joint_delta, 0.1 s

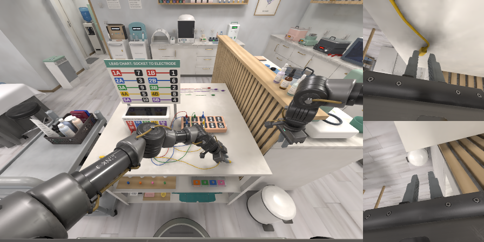R joints 116 54 -130 108 -79 -1 -130, 467 -485 207, 0 -26 -97, 100 1 0, 21. L joints 68 -18 -108 49 -31 11 63, 477 -266 29, -7 -66 -74, 99 -11 0, 21. Torso joints 854. Base. Head 0 45. Camera 131 -1 692, 71 0 -71, 0 -100 0

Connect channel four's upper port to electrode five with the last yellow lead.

R499499500501501499502500 L540562512618495467536500 T501 B500500500 E501500
